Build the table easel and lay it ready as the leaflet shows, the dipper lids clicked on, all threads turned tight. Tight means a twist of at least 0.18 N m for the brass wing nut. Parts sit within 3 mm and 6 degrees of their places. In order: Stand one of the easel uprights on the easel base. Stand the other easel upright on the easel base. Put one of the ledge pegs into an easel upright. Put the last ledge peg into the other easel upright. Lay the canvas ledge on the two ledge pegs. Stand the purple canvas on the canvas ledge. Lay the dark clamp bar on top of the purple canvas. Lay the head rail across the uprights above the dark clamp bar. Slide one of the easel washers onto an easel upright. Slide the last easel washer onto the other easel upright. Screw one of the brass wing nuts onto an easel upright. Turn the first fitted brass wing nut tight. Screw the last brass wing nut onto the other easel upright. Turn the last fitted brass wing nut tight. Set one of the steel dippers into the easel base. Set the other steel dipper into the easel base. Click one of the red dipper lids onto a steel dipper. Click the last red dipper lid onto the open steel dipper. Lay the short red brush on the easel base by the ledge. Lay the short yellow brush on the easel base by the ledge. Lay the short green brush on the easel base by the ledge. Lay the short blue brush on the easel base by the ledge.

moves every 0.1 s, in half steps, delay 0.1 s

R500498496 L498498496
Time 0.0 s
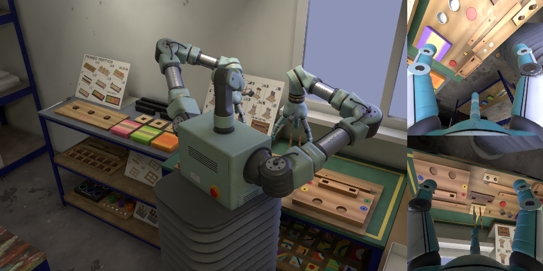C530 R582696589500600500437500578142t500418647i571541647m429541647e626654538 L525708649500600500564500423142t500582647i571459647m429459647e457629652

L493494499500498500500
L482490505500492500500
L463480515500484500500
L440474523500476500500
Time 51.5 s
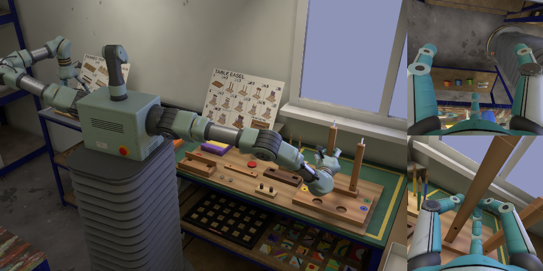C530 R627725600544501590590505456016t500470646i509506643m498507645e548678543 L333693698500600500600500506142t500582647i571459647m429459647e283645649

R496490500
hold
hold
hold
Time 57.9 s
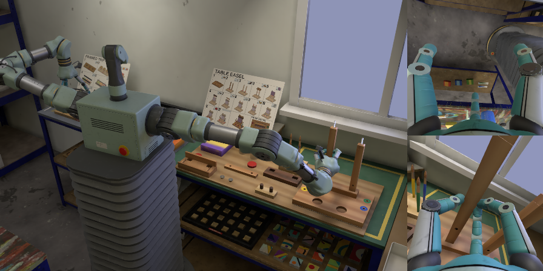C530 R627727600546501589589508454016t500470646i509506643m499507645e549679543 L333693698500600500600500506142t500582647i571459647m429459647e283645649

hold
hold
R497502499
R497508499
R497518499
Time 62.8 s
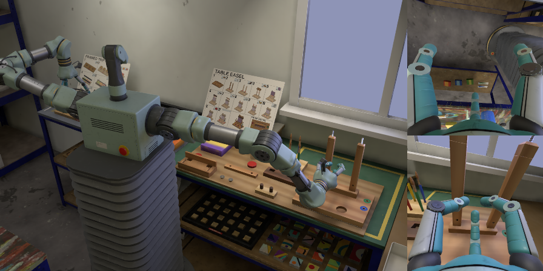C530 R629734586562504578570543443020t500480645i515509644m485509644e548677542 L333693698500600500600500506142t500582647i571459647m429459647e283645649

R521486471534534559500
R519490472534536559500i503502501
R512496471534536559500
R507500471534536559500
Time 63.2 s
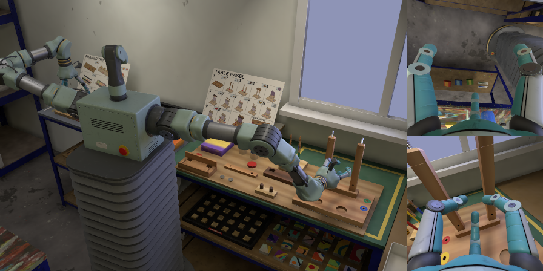C530 R633733581574512566538573443034t500475647i521512647m479513647e546670539 L333693698500600500600500506142t500582647i571459647m429459647e283645649

R502504474535534558500
R499506473535534558500
R494510476535534558500e485468481
R491512478535536558500
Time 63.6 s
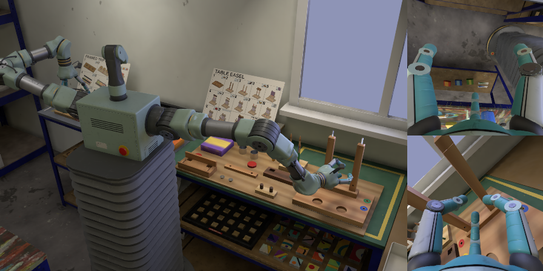C530 R633735577580525555501590457034t500475647i522513647m478513647e544664537 L333693698500600500600500506142t500582647i571459647m429459647e283645649

R483516482535536558500
R479516482535536558500
R472518485533536557500
R467518488531536558500
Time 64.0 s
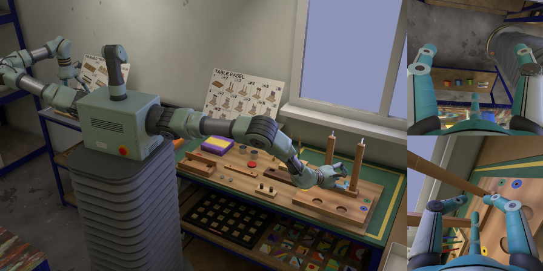C530 R630739574579541545464591479034t500475647i522513647m478513647e542659534 L333693698500600500600500506142t500582647i571459647m429459647e283645649

R459522495530534561500
R451524497528534562500
R440524502525530564500
R429524508521528566500
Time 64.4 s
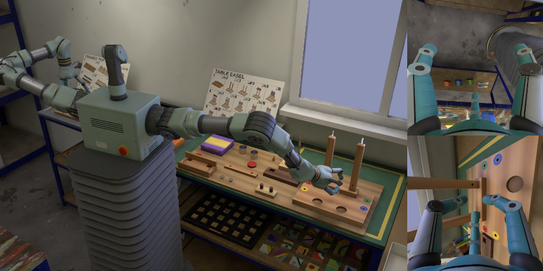C530 R623744573570560539434575504034t500475647i522513647m478513647e540655532 L333693698500600500600500506142t500582647i571459647m429459647e283645649

R417524514517522570500
R406522518513518572500
R392518523508514575500
R386514524506512576500
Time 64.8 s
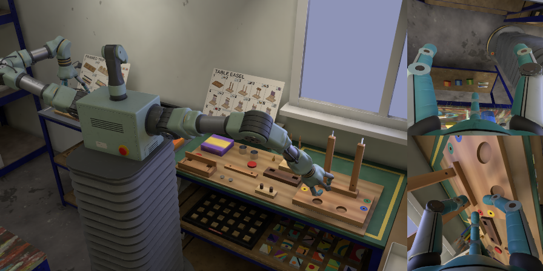C530 R608749576546580538411542519034t500475647i522513647m478513647e537652529 L333693698500600500600500506142t500582647i571459647m429459647e283645649

R381508527504510577500
R381502527503512575500
R386496524503514573500e503498505
R395492519500520572500
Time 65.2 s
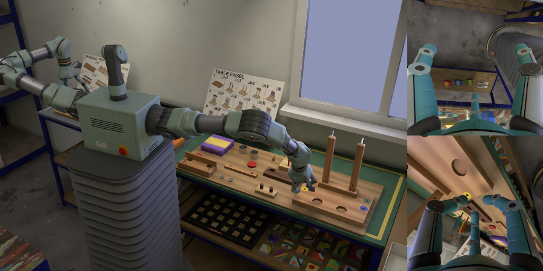C530 R588750581513591539404502526034t500475647i522513647m478513647e536650529 L333693698500600500600500506142t500582647i571459647m429459647e283645649

R408492515496528570500
R422490514494534566500
R433490515491540564500
R440492516488542563500
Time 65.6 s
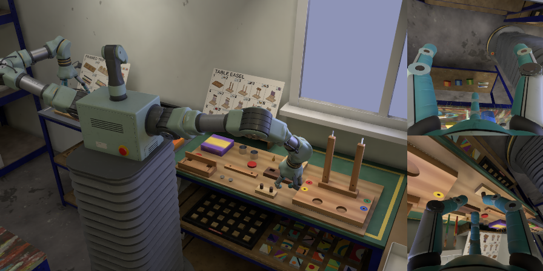C530 R574749583484591537416468543034t500475647i522513647m478513647e538650532 L333693698500600500600500506142t500582647i571459647m429459647e283645649

R448494516485544562500
R455494517485544562500
R461496521486546559500
R467500522486546559500
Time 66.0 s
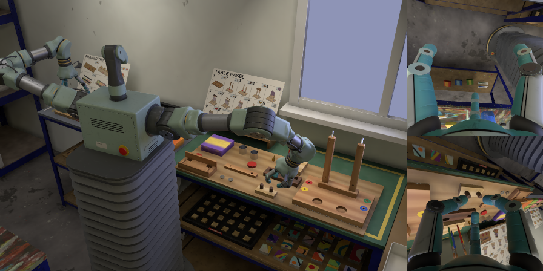C530 R565748587463585537445447564034t500475647i522513647m478513647e542653536 L333693698500600500600500506142t500582647i571459647m429459647e283645649

R475504525486546559500
R482508525487544561500
R492514527487544561500
R498518526487542557500
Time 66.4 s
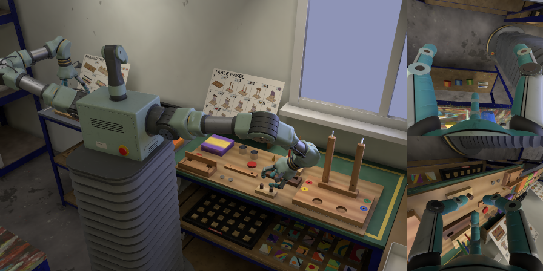C530 R562749591446572544483440578034t500475647i522513647m478513647e546661540 L333693698500600500600500506142t500582647i571459647m429459647e283645649

R500514518490530541500
R500508509
hold
hold
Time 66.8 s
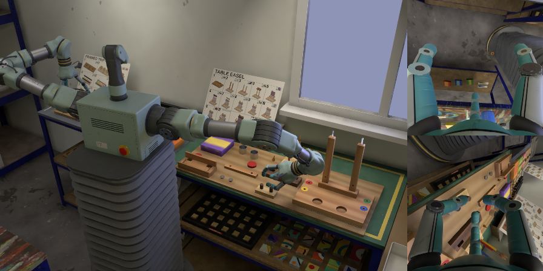C530 R562751594440563548505442582034t500475647i522513647m478513647e548669543 L333693698500600500600500506142t500582647i571459647m429459647e283645649

R497496499500502500500
hold
hold
hold
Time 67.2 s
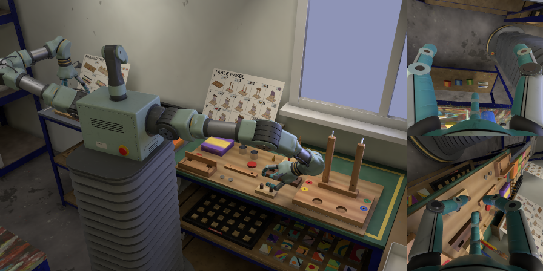C530 R562751594440563549506442582034t500475647i522513647m478513647e548669543 L333693698500600500600500506142t500582647i571459647m429459647e283645649

R506510506496514518500
R513522516492526536500
R517532520490534546500
R521532518491532543500
R516526514493526533500
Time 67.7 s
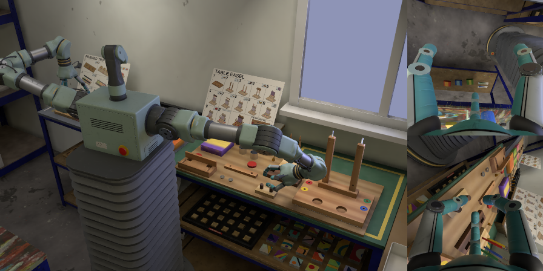C530 R564754596436554555526448582034t500475647i522513647m478513647e550680547 L333693698500600500600500506142t500582647i571459647m429459647e283645649

R512518510494518523500
R506510506496512514500
hold
hold
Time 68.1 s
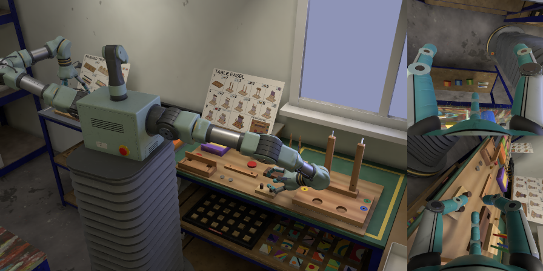C530 R566758598435547560541456579034t500475647i522513647m478513647e550687549 L333693698500600500600500506142t500582647i571459647m429459647e283645649

hold
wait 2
R499504498
R499510498
R497524499500498500500
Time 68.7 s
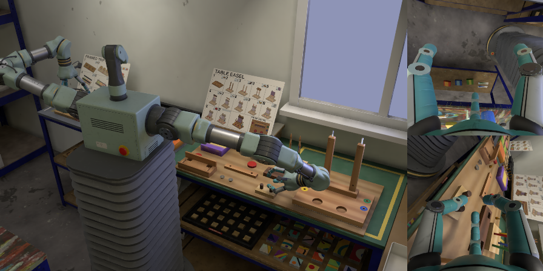C530 R566758598436547560542456579034t500475647i522513647m478513647e550688549 L333693698500600500600500506142t500582647i571459647m429459647e283645649

R496532497
R497534499
R497530499
R499522498
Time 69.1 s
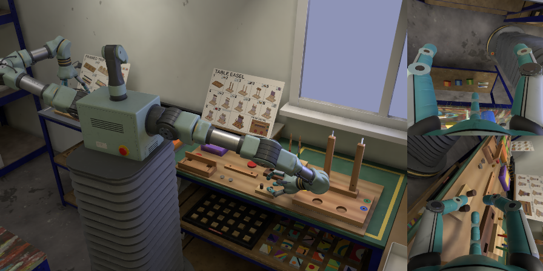C530 R566763598435547560541456580034t500475647i522513647m478513647e550694551 L333693698500600500600500506142t500582647i571459647m429459647e283645649

R499514498
hold
hold
hold
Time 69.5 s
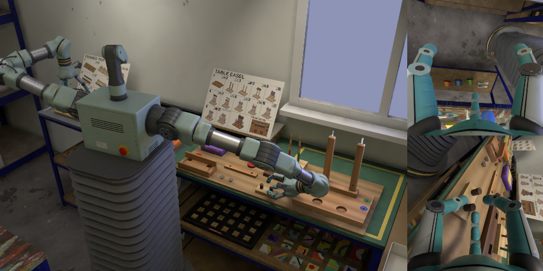C530 R566766598435547560541456580034t500475647i522513647m478513647e550696552 L333693698500600500600500506142t500582647i571459647m429459647e283645649

R497498499t500505500i496498500m504497500
Ri495497500m505497500
Rt500506500m505497500
Rt500505500i495497500m505497500
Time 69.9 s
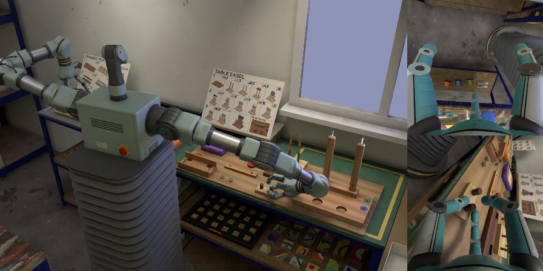C530 R566766598435547560541456580024t500480647i518510647m483510647e550696552 L333693698500600500600500506142t500582647i571459647m429459647e283645649

Rt500505500i495497500m505497500
Rt500505500i495497500m505497500
Rt500501500i495497500m501499500
Rt500500499i495497500m500499499
